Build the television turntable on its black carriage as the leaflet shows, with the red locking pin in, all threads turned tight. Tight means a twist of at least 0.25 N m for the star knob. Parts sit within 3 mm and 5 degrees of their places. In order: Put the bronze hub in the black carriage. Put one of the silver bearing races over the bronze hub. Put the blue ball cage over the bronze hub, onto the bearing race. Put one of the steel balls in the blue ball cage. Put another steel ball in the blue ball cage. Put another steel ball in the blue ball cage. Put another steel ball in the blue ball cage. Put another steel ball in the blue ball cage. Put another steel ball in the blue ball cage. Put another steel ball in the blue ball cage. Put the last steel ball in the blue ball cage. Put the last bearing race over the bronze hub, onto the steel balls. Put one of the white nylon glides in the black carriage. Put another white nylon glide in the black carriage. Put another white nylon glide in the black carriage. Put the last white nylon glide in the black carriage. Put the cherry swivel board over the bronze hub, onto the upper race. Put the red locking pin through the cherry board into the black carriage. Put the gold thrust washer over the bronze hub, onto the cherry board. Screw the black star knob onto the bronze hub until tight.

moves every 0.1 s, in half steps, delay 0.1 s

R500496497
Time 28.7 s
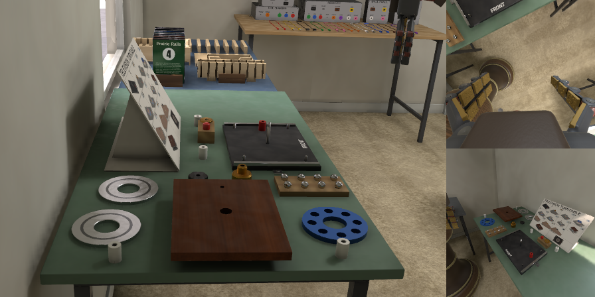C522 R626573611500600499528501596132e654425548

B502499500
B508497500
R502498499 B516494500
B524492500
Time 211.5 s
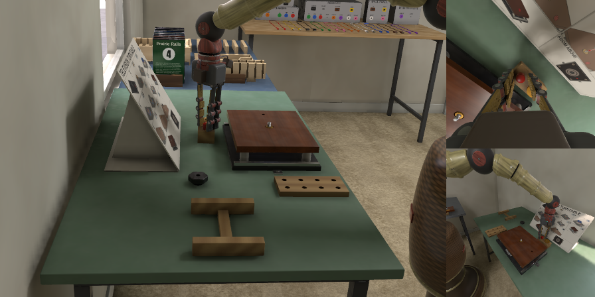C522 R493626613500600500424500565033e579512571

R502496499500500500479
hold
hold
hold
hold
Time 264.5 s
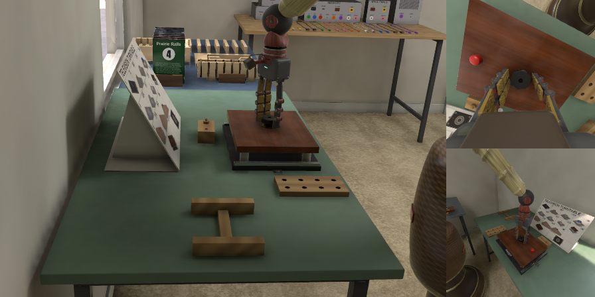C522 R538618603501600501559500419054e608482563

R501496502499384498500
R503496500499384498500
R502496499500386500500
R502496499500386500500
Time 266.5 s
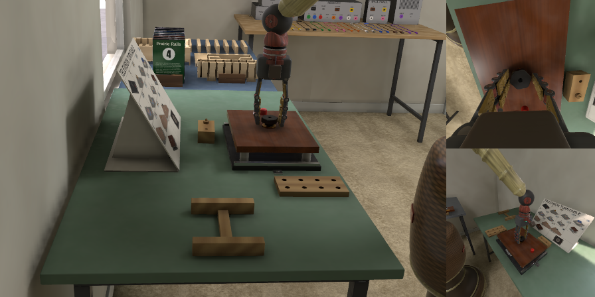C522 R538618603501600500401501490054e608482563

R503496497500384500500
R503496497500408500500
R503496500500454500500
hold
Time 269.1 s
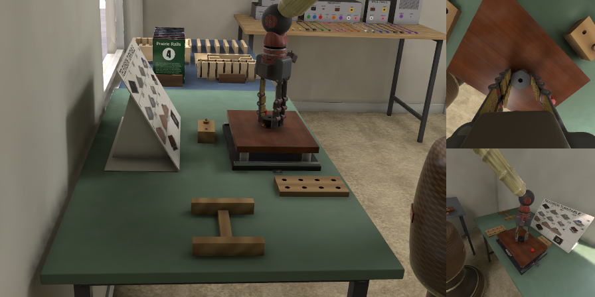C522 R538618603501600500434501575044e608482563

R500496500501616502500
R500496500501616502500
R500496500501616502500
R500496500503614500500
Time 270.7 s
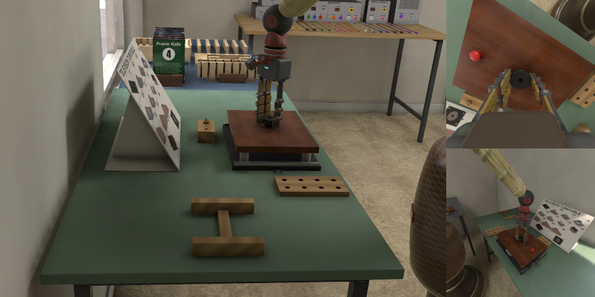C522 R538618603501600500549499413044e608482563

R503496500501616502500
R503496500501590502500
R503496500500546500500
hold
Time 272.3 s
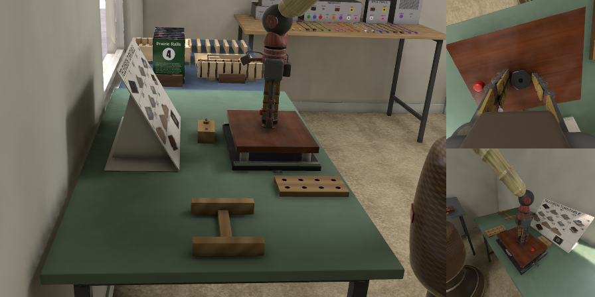C522 R538618603501600500499500400054e608482563

R502496499500386500500
R502498499500386500500
R501498502499386498500
R503496500499384498500
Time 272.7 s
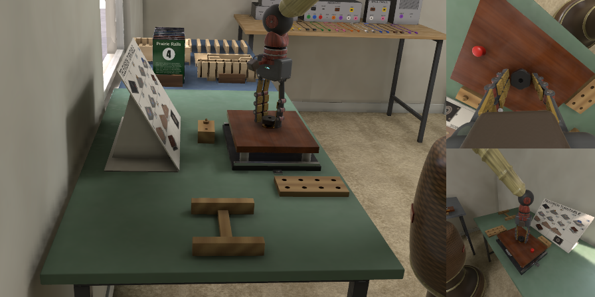C522 R538618603501600500573500432054e608481563

R502496499500384500500
R502496499500386500500
R502498499500386500500
R502498499500394500500
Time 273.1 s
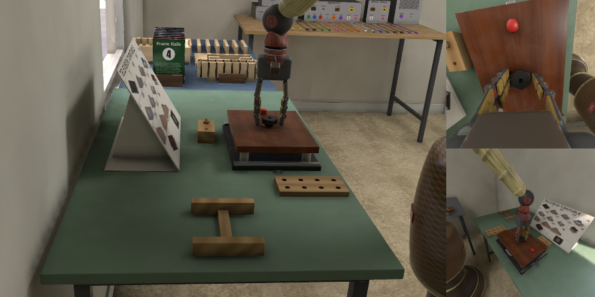C522 R538618603501600500600499508054e608482563

R502498499500432500500
R502496499500474500500
hold
R503496500500500500483
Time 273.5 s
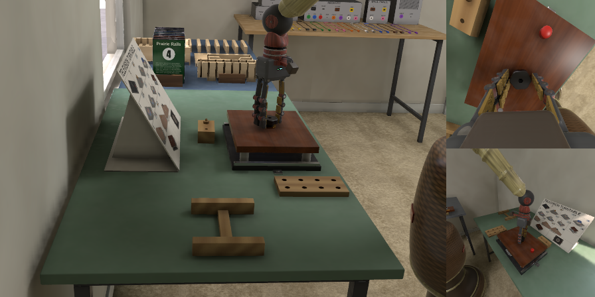C522 R538618603501600500583499556054e608482563

hold
hold
hold
hold
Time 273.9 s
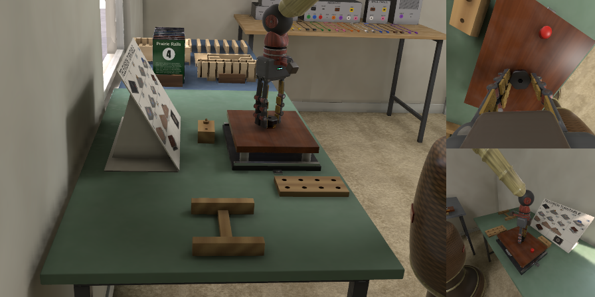C522 R538618604501600500583499556045e608482563

hold
hold
R502496499500500500492
R502496499500508500500
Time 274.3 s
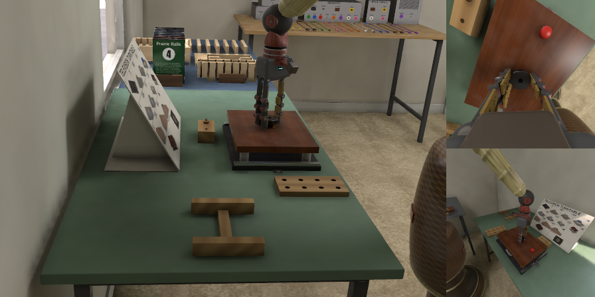C522 R538618604501600500583499556044e608482563

R502498499500544500500
R502498499500582500500
R502498499500604500500
R502498499500608500500
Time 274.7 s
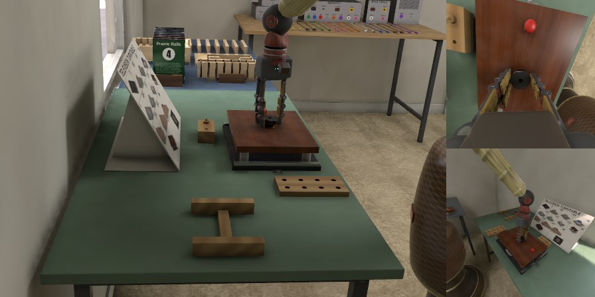C522 R538618604501600500598499520044e608482563

R502498499501608502500
R502498499501608502500
R502498499501608502500
R502498499501608502500
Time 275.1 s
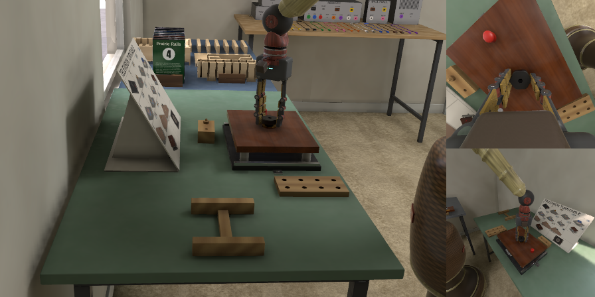C522 R539618603501600500583499445044e608482563

R500498500501608502500
R500498500501600502500
R500498500501564502500
R500498500501526502500
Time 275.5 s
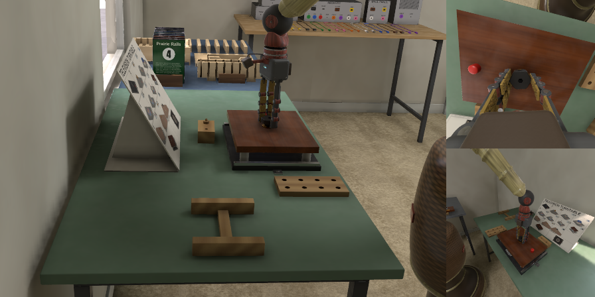C522 R538618603501600500526500403045e608482563

hold
hold
R504496502500512500500
R504496502500520500500
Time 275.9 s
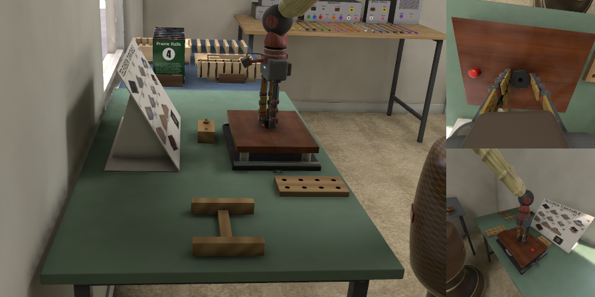C522 R538618603501600500521500402044e608482563

R504496502500516500500
hold
hold
R506496500500512500500
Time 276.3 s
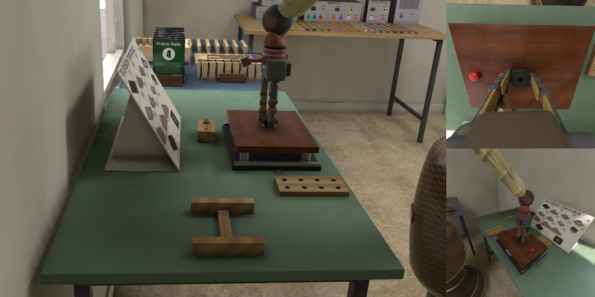C522 R538618603500600500514500401044e608482563

R506496500500520500500
R506496500500518500500
hold
hold
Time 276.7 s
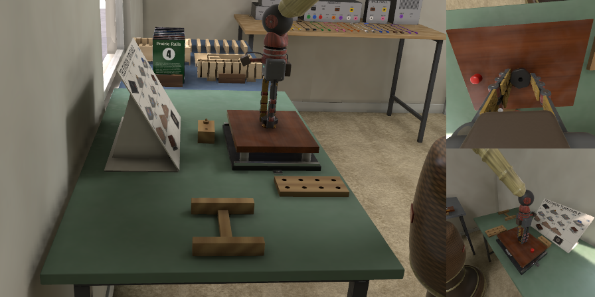C522 R538618603500600500505500400044e608482563

R506496500500504497512
hold
R506496500500502500500
hold
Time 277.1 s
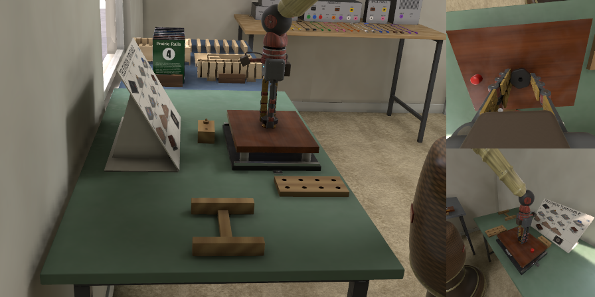C522 R538618603501600500505500400044e608482563

hold
hold
hold
hold
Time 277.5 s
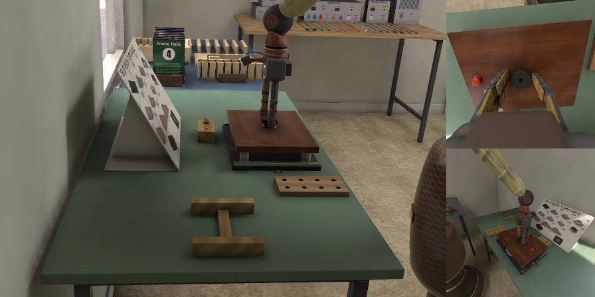C522 R539618603500600500504500400056e608482563

R502498499
hold
hold
R502474499
R503450497
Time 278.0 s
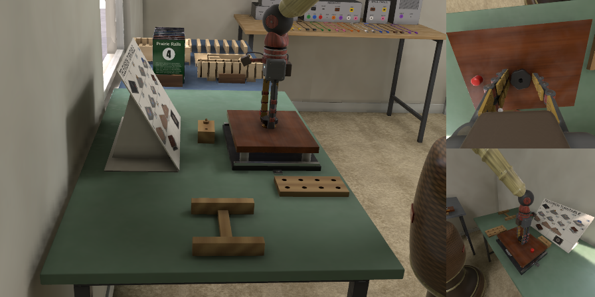C522 R538618603501600500504500400056e608482563

R510422494
R524410488
R538408480
R547418472
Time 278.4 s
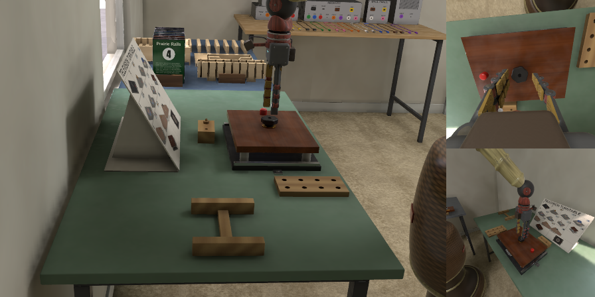C522 R540604602500600500504500400056e615475559

R542438475
R531456481
R516478491
hold
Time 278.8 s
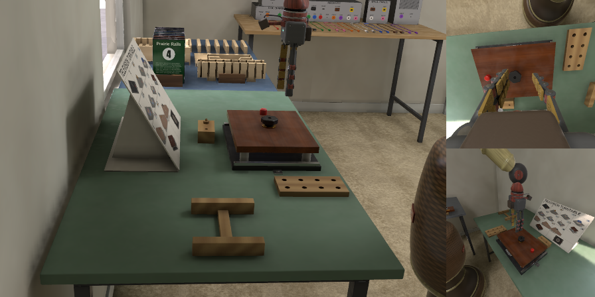C522 R549591597500600501504501400056e626467553

hold
hold
R504496499
hold
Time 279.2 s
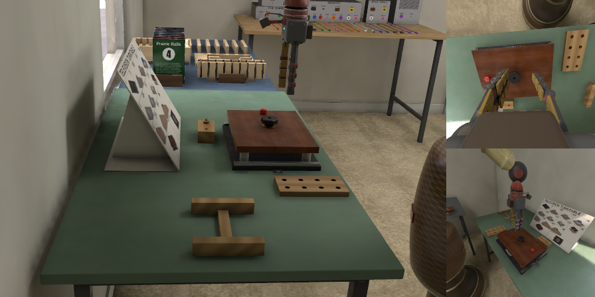C522 R549590597501600500504500400056e626467553

R504496499
R504496499
hold
hold
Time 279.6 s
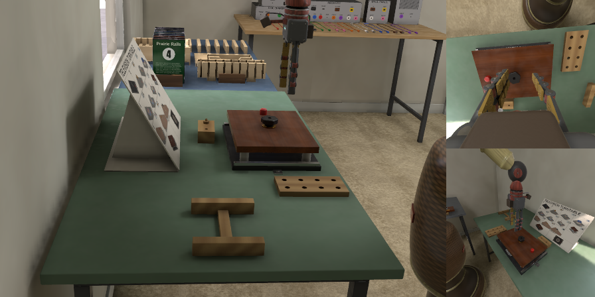C522 R550590597501600500504500400056e627467552

hold
hold
hold
hold
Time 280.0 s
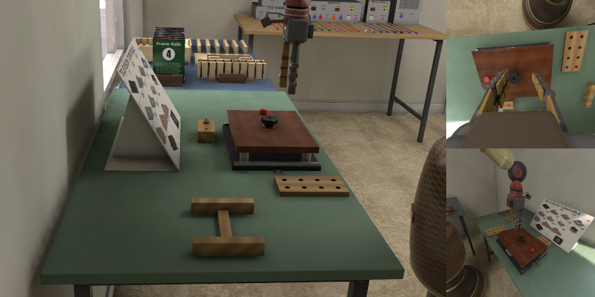C522 R550590597501600500504500400056e627467552

hold
hold
hold
hold
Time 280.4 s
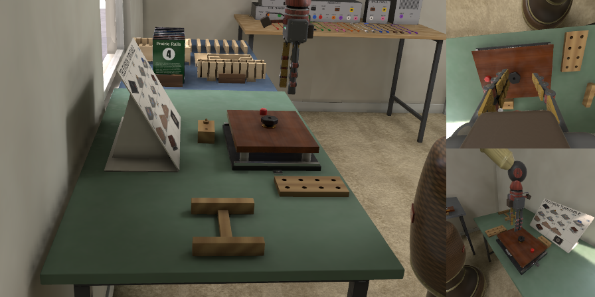C522 R550590597501600500504500400056e627467552

done
